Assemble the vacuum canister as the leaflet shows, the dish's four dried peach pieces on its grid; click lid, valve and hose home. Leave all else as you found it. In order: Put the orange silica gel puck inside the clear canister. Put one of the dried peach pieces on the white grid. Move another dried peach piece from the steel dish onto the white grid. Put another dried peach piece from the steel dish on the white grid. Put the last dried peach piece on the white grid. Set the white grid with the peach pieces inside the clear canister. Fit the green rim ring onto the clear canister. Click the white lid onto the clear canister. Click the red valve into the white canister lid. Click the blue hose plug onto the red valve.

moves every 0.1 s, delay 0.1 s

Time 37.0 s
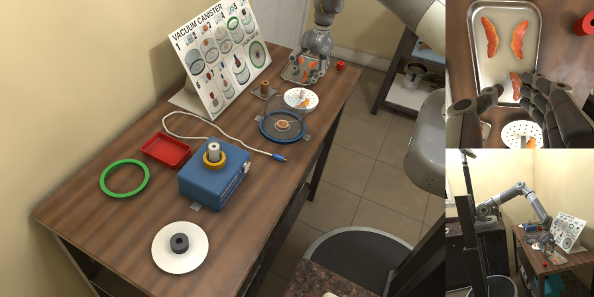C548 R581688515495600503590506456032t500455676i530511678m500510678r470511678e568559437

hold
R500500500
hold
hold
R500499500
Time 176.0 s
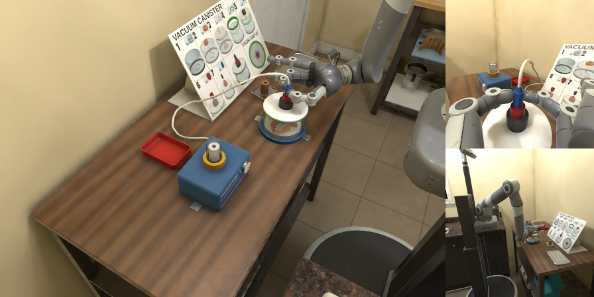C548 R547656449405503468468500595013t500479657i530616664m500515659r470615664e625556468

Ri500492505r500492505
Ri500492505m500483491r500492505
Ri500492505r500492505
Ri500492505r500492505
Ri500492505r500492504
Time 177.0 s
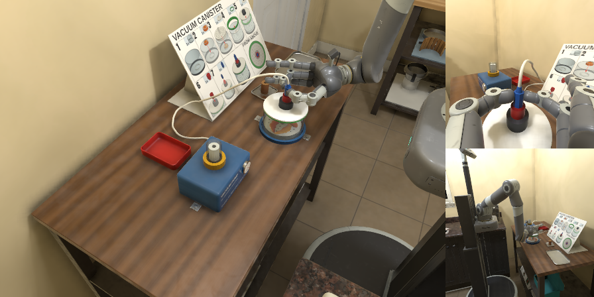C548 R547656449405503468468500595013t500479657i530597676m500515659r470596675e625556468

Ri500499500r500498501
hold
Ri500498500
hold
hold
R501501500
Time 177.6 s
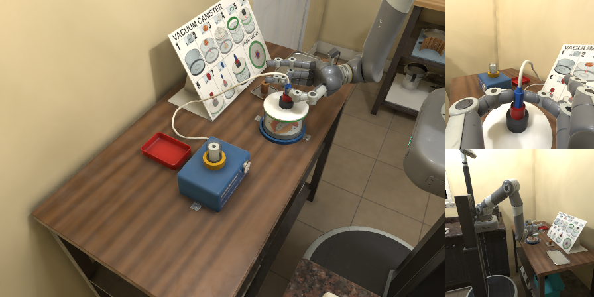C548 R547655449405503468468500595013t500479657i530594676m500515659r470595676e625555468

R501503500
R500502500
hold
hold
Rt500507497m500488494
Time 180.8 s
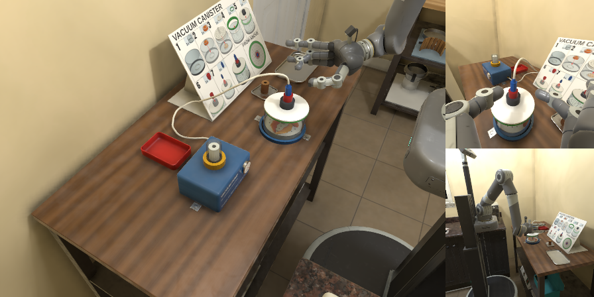C548 R564647460410528468466500594060t500457667i530624657m500540669r470624657e628531451

R515485515504499488500
R512488513504498490500
R508492509503499493500
R504496504
R501499501500500499500
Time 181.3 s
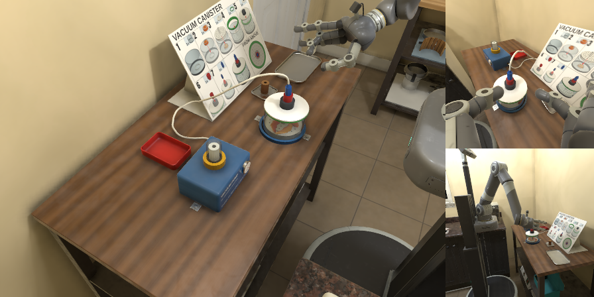C548 R571641467417546469465500594060t500457667i530624657m500540669r470624657e627523440

hold
hold
hold
hold
hold
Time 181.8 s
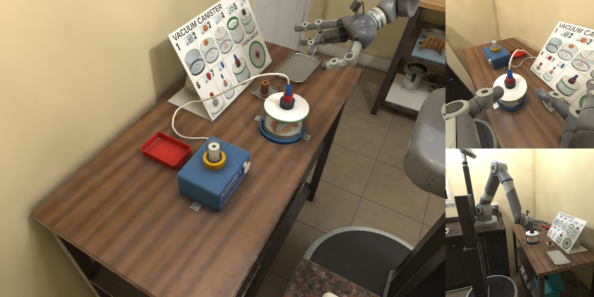C548 R572641467417547469465501594060t500457667i530624657m500540669r470624657e627523441

hold
hold
hold
hold
hold
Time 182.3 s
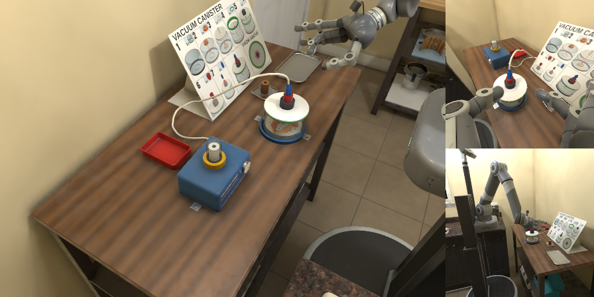C548 R572641467417547469465501594060t500457667i530624657m500540669r470624657e627523441

done
